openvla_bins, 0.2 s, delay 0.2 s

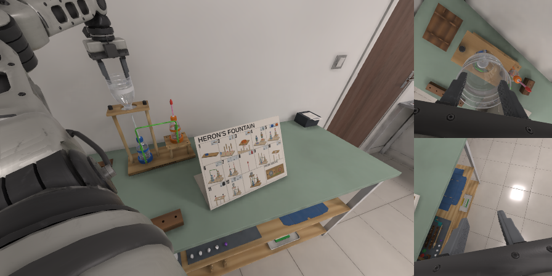R 502 186 87, 40 43 81, 71 41 -57, 50. L -328 -220 544, -3 75 66, 73 -44 53, 55. Base. Head 45 36. Camera 581, 0 -81 -58

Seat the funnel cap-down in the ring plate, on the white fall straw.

128 128 128 128 128 128 116 128 130 132 125 128 128 134 128 128 128 128 128
